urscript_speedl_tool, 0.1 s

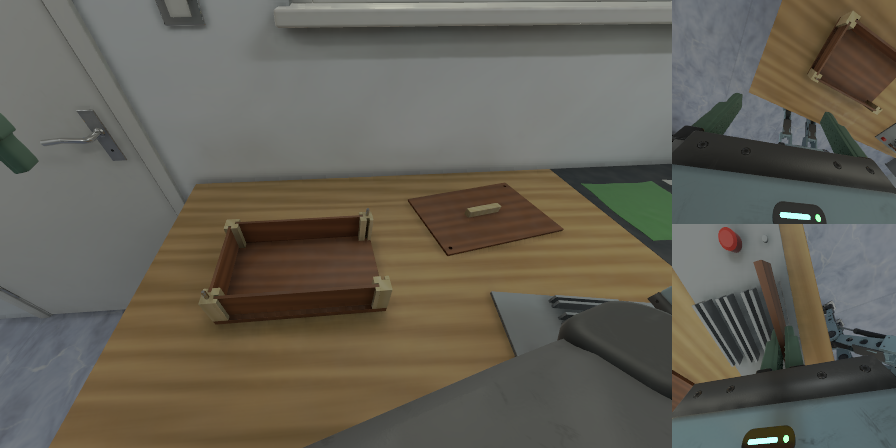R 493 418 125, -1 100 0, -8 0 -100, 5. L -334 108 172, 0 100 0, 95 0 31, 110. Base. Head -18 45. Camera 482, 0 71 71, 100 0 0

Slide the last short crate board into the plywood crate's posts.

speedl(in_tool([-0.008, -0.005, -0.185, 0.01, 0.04, -0.05]), a=5) # right
rq_move(255) # right
speedl(in_tool([0.000, 0.000, 0.000, 0.00, 0.00, 0.00]), a=5) # left
rq_move(0) # left
set_base([0.000, 0.000, 0.00])
set_head([0.00, 0.00])
